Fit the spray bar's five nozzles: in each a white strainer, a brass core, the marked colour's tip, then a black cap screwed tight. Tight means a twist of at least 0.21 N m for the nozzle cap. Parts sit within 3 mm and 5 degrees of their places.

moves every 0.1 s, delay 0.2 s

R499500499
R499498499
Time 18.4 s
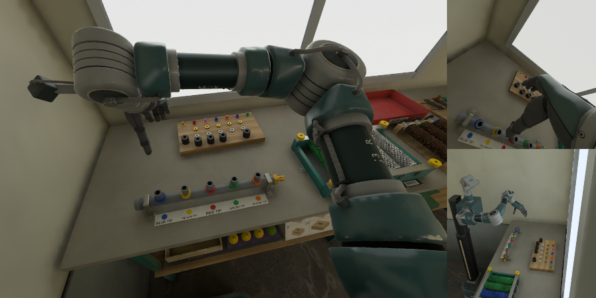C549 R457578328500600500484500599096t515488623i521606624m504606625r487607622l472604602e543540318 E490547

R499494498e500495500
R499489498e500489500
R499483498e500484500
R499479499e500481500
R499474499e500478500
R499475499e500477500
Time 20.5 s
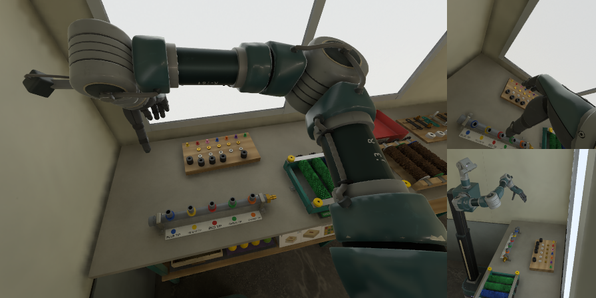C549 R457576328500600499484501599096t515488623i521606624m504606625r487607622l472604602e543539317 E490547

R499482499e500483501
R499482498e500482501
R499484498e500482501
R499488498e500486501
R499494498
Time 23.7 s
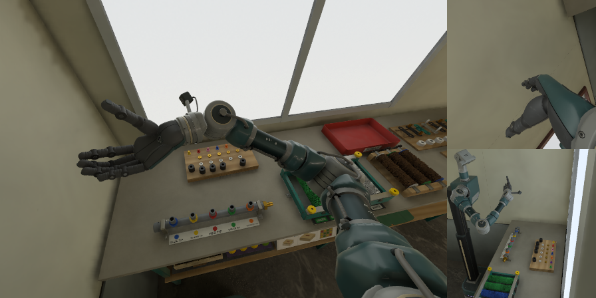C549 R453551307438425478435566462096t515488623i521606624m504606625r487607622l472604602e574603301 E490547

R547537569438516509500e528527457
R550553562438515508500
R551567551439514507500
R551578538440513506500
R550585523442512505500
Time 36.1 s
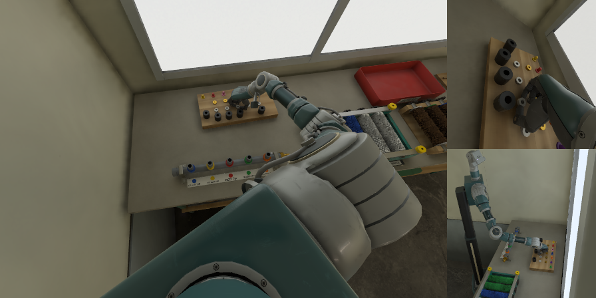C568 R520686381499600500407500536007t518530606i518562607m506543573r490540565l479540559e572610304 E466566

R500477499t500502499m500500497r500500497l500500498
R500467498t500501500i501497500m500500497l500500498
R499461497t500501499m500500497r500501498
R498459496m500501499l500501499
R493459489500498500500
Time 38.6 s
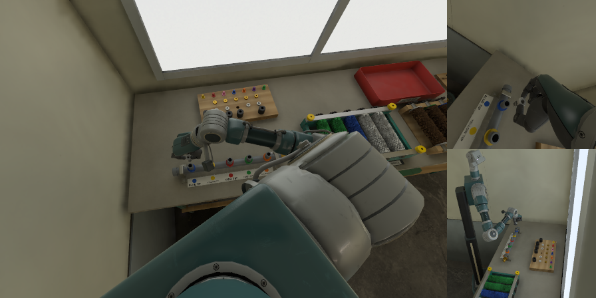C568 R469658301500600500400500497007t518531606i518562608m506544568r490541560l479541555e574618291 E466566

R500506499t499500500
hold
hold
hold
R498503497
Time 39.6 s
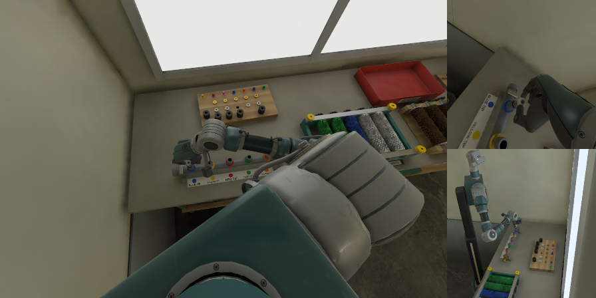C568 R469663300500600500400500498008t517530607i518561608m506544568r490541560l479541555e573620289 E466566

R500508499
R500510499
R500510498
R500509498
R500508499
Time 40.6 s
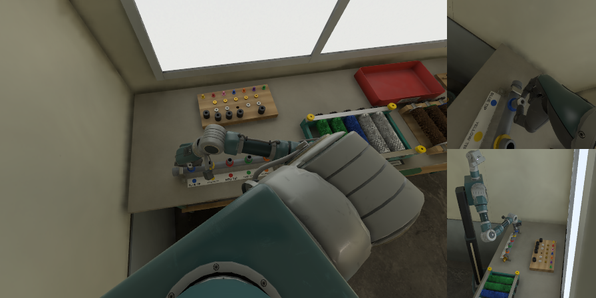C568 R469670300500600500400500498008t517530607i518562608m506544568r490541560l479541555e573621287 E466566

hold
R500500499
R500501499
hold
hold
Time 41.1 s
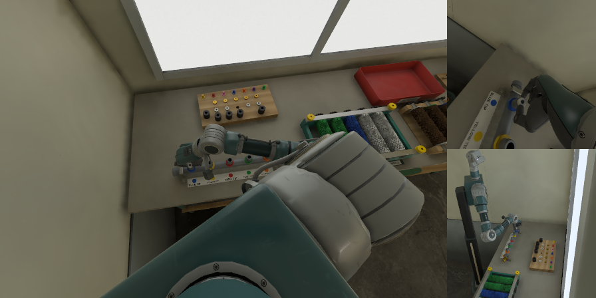C568 R469670300500600500400500498008t517530607i518562608m506544568r490541560l479541555e573621287 E466566

hold
Ri500499500
R500500499500501500500i500499500
Rt500499500i500501500
Rt500498500i500502500
Rt500497501i500502500
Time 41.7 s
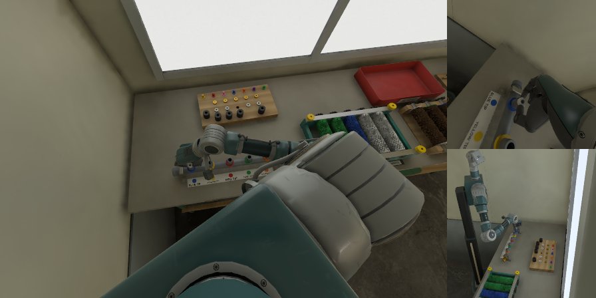C568 R469670300500600500400500499008t517530607i518562608m506544568r490541560l479541555e573621287 E466566

Rt500496500i500503500
R499499498t500495500i499506499m500500502r500500502l500500502
R499497498i499506500m500499504r500499503l500499503
R499491498i499504500m500499505r500499504l500498503
R500484499501499500500l501499503
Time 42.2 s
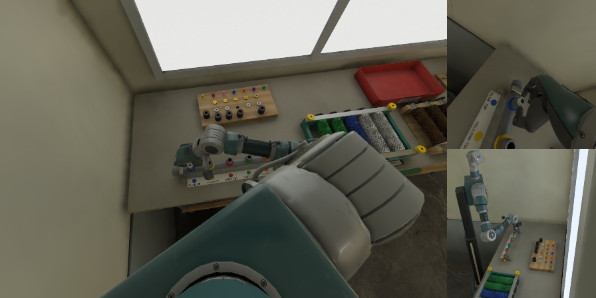C568 R469670300500600500400500499017t517524607i517569607m506544570r490541562l478540556e573621287 E466566

R500475500m500500502r500500502l500500502e501497505
R501470504500500500500m500500501
R504475518500503500500r500500501l500500501
R509484535500505500500m500500501
R512494546500506500500
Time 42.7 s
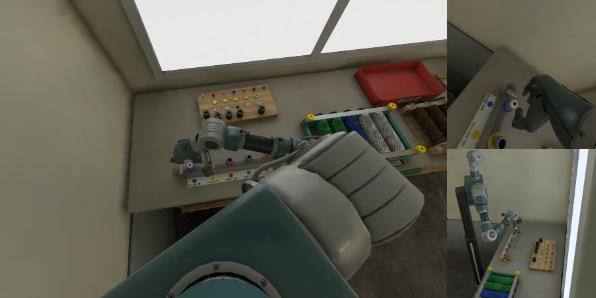C568 R470658304500600501400500499018t517524607i517570608m506543574r490540565l478539559e574618291 E466566

R513501549500506500500
R512504549500506500500
R512505549500506500500
R512505549500507500500
R513504549501507500500
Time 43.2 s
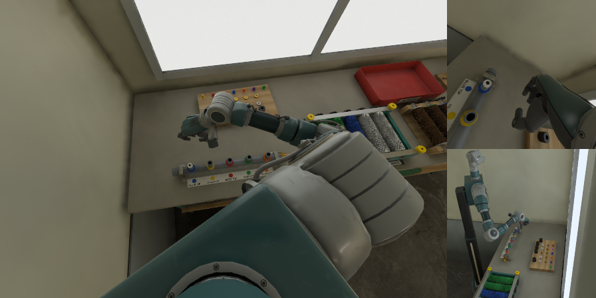C568 R476658330500600500401500510018t517523607i517570608m506543574r490540566l479539560e576612299 E466566

R513504548501506500500
R513504548501506500500
R513505548500507500500
R513504549500507500500
R513504549501506500500
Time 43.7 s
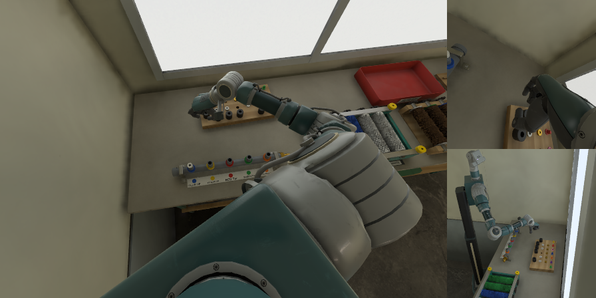C568 R484661356500600500403500522018t517523607i517570608m506543574r490540566l479539560e573609305 E466566

R513505548501506500500
R512509547501507500500
R511514543501506500500
R509522532501504500500
R506527519500503500500
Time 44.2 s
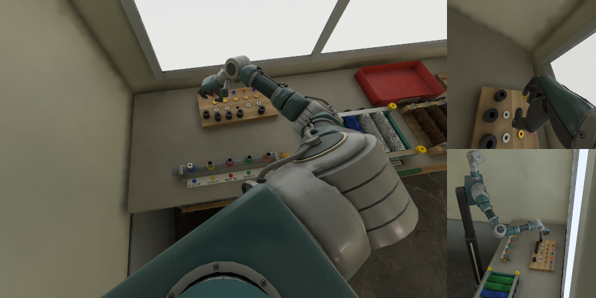C568 R490666383500600500406500533018t517523607i517570608m506543574r490540566l479539560e563608312 E466566

R503525508
R501517502
R500508499501500499500
R500502498
hold
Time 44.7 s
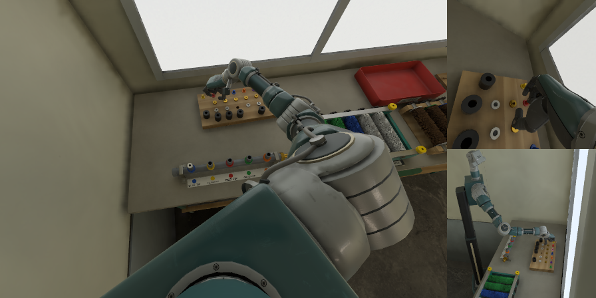C568 R492677388500600500407500536018t517523607i517570608m506543574r490540566l479539560e556610313 E466566

hold
hold
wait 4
R498504498
R497510498
R497515498
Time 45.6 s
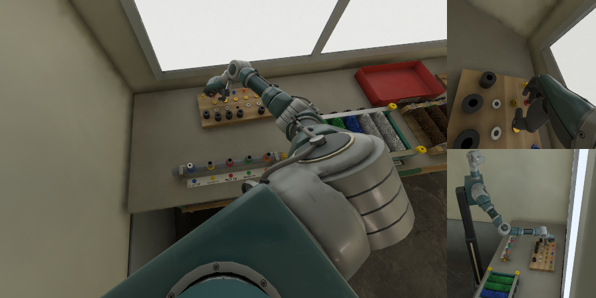C568 R492677388500600500407500536018t517523607i517570608m506543574r490540566l479539560e555610313 E466566

R498516498
R499514498
R499510498
R500505499
hold
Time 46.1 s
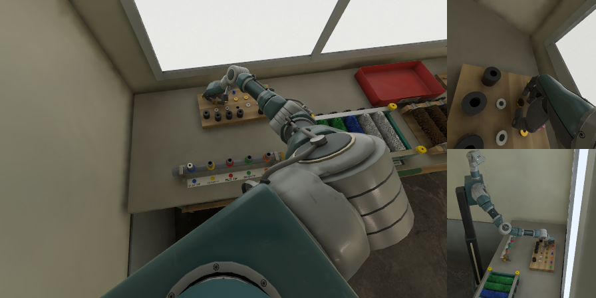C568 R491685388500600500407500536018t517523607i517570608m506543574r490540566l479539560e551612313 E466566

hold
Rt500503500i500498501
Rt500505500i500496501
Ri500495501
Rt500503500i500495500
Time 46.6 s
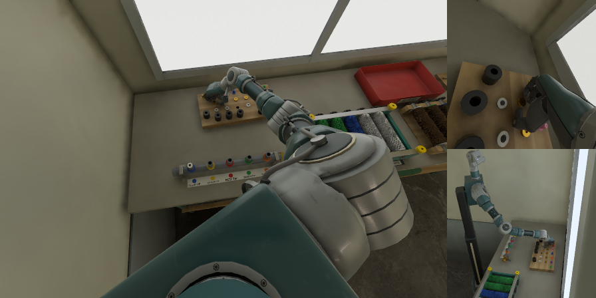C568 R491686389500600500407500536014t517527607i517567608m506543574r490540566l479539560e550612313 E466566

Rt500502500i500495500
Ri500495500
Rt500502500i500495501
Rt500501500i500500501
Rt500501499i500499499m500500499l500500499
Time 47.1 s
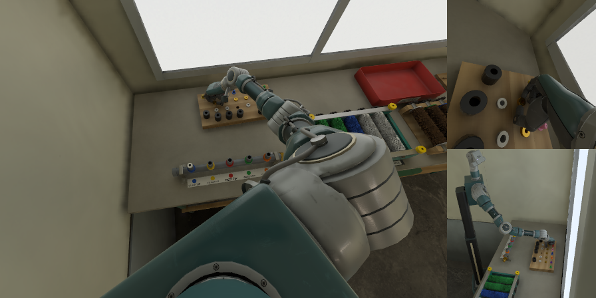C568 R491686389500600500407500536008t517529607i518562608m506543574r490540566l479539560e550612313 E466566

Rt501503498i501497498m500500497r500500497l501500497
R501499497
R500492497t501503499i501496499m500500497r500500497
R500482498m500500497r500500497l500500498
R499471499t500501499m500500497l500500498
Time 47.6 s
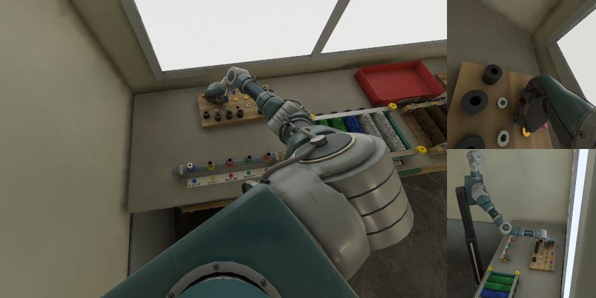C568 R491685388500600500407500536007t518531606i518562607m506543571r491540563l479539557e551612313 E466566

R499463497t499501499i500497499m500500497l500501498
R497458488500499500500m500501498r499501499
R494457477500497500500
R491467463500495500500
R488480452500494500500
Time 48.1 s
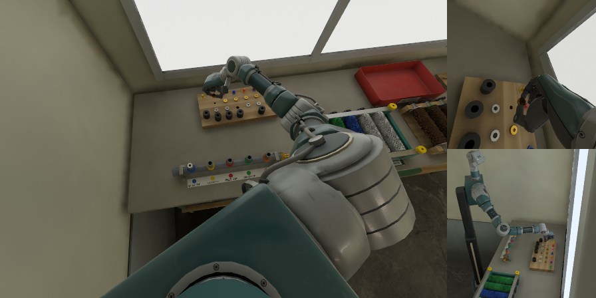C568 R490666384500600500406500534007t518531606i518562608m506544567r490541560l479540554e562608312 E466566

R486490446500493500500
R485493445499493500500i501496498
R485495445499493500500t500502499m500500499r500501499l500500499
R486495446500493500500i501495498r500501498l500501499
R486494446500493500500m500500498l500501498
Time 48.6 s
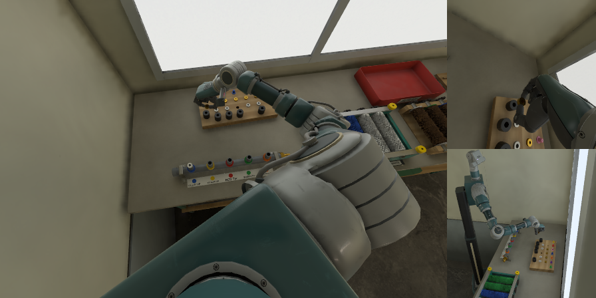C568 R482659354500600500402500522007t517531606i518561608m506544567r490541560l478540554e573609305 E466566

R486494445499493500500r500501498
R486495445499493501500
R486495445499493501500
R486494445500493500500i500496498
R486495445500493499500t500501499
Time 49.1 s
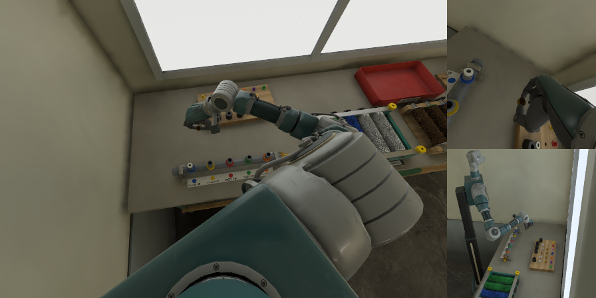C568 R476657329499600500401499510007t518531606i518561608m506544565r490542558l478541552e576611299 E466566

R486497446500493500500t500500499m500500501r500500501l501500501
R487501449499494500500i501497498m500500502l501499501
R491512461499495500500r500499502l501499502
R494523475m500500502
R497524488500498500500i500497499l500500501e499508487
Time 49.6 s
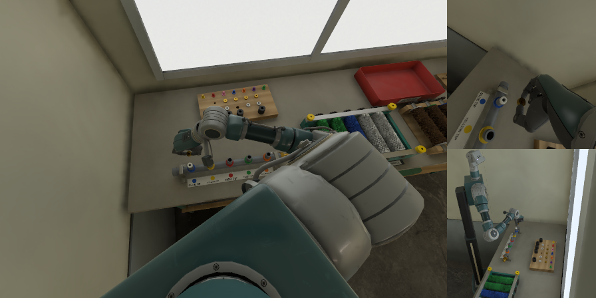C568 R469657303500600500400500499008t518530606i518561607m506544567r490542559l479540553e574618293 E466566

R499519496
R500510499
hold
hold
hold
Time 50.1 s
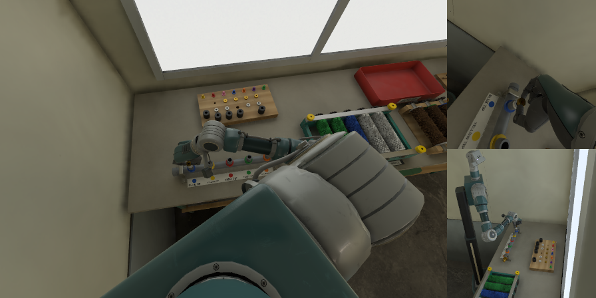C568 R469665300500600500400500497008t518530606i518561608m506544568r490541560l478540554e573620289 E466566

R500501499
R500504499
R500505499
R500505499
R500504499
R500503498
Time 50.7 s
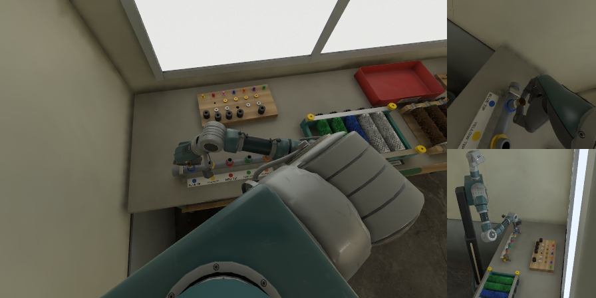C568 R469667300500600500400500497008t518530606i518561608m506544568r490541560l478540554e573620288 E466566

R499502498
hold
hold
R500499499
Rt499501500
R500500499500501500500t500501500i500499500
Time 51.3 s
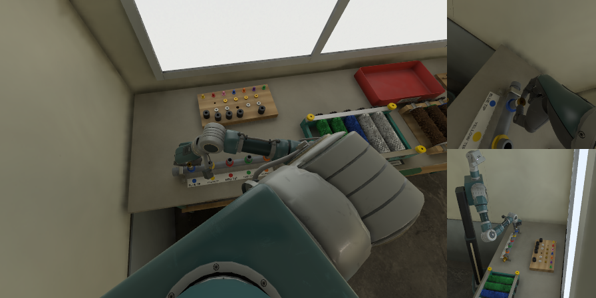C568 R468668300500600500400500497008t518530606i518561608m506544568r490541560l478540554e573620288 E466566

R500500499500502500500t500499500i500501500
Rt500498500
Rt500497500i500502499
Rt500497501i500503500
Rt499495500i499507500m500500501r500500501l500500501
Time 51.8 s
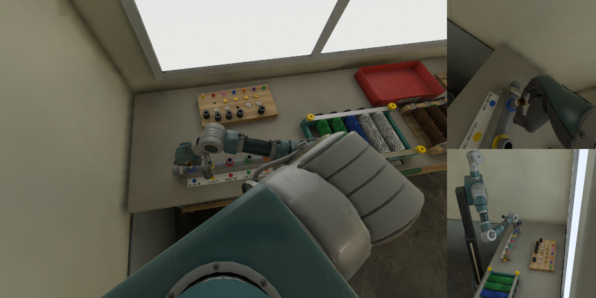C568 R469668300500600500400500499010t518529607i518563608m506544568r490541560l478540554e573621288 E466566

Rm500499503r500500502l500500502
R499497498m500499505l500500503
R499490498500499500500r500500502l500500502
R500483500m500500503r500500502l500500502
R503476505501500500500r500500502
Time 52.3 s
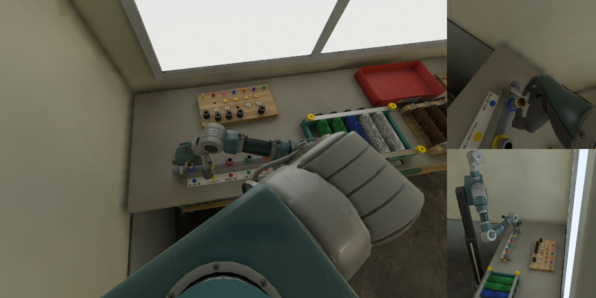C568 R468666300500600500400500498018t517523607i517570608m506543572r490541562l478540557e573620288 E466566

R506472513501503500500r500500502
R513480528500506500500m500500501r500500502
R519492541500509500500l501499501
R522500547500510500500r500499501
R523504548500511500500r500499501
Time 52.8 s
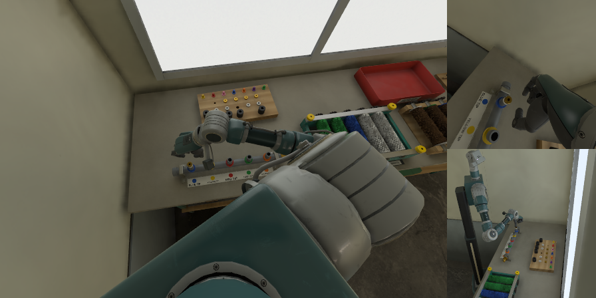C568 R473657310500600500400500504018t517523607i517570608m506543574r490541565l478540558e578614294 E466566

R523505548500511500500
R522505548500511500500
R522504548501511500500e505492505
R522504549501511500500e502494504
R522505548500511500500
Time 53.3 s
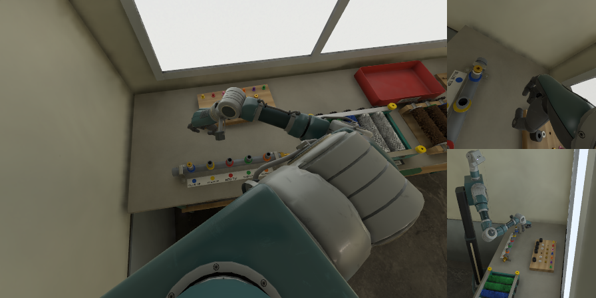C568 R485659336500600500403500524018t517523607i517570608m506543574r490540566l479539559e583608297 E466566

R522504548501511500500
R523504548501510500500
R523504548501510500500
R523504548500511499500
R522505548500511499500
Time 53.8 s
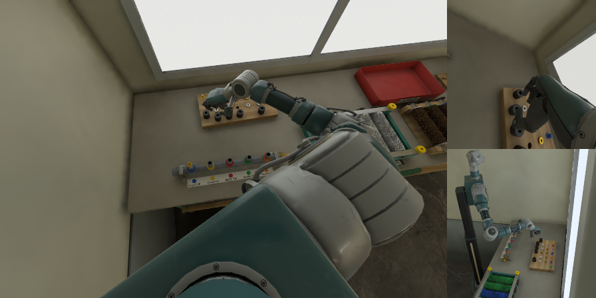C568 R497662362499600500409500542018t517523607i517570608m506543574r490540566l479539559e582605301 E466566

R522504548501511500500
R522505547501511500500
R522506547501511500500
R522508545501510500500
R518516537501509500500
